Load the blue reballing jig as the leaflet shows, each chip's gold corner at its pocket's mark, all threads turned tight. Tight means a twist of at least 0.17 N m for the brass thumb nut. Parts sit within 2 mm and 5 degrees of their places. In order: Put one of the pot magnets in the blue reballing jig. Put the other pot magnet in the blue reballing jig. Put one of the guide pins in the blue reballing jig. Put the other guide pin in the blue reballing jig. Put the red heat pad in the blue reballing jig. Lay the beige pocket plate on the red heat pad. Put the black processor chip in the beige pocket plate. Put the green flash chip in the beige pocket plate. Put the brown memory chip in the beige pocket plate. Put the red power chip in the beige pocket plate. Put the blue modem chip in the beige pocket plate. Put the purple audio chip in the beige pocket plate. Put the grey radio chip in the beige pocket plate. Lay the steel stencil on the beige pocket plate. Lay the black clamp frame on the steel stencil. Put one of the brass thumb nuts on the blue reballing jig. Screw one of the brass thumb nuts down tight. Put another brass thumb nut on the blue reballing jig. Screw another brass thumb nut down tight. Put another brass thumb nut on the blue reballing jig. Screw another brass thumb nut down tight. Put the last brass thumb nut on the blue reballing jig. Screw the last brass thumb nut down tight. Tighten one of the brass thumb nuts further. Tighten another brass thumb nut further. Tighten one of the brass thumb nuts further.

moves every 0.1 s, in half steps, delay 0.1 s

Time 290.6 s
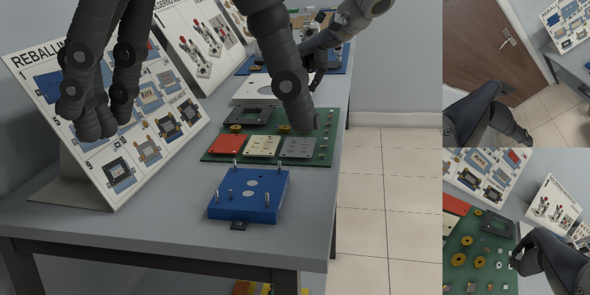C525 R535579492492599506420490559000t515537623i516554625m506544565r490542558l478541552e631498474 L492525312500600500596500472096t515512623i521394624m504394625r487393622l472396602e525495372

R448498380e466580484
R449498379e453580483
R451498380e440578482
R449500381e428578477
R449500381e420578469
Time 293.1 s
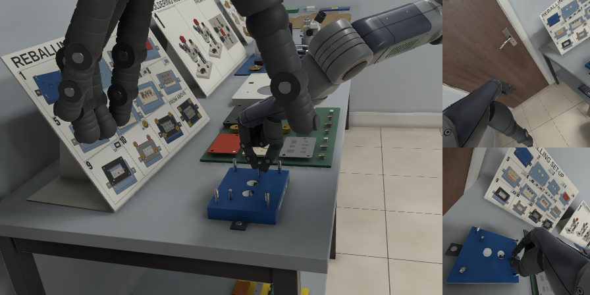C525 R504589421491599506420490559000t516537623i516554625m506544565r490542558l478541552e594541449 L491525312500600500596500472096t515512623i521394624m504394625r487393622l472396602e525495372

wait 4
R503498500
hold
R503500500
hold
hold
R501502499
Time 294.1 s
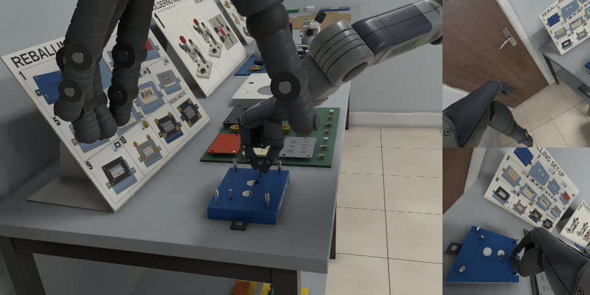C525 R504589422491599506420490559000t516537623i516554625m506544565r490542558l478541552e594541449 L491525312500600500596500472096t515512623i521394624m504394625r487393622l472396602e525495372

R501504499
R501504499
R503504500
hold
R501500499
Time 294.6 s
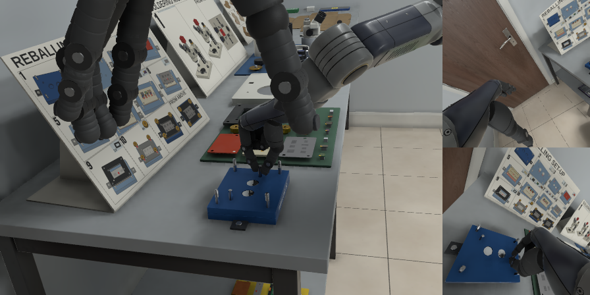C525 R504590422491599506420490559000t516537623i516554625m506544565r490542558l478541552e594541449 L491525312500600500596500472096t515512623i521394624m504394625r487393622l472396602e525495372

R501500499
hold
Rt500504499i501496499
Rt500501500i500499500
Rt500499500i500501500
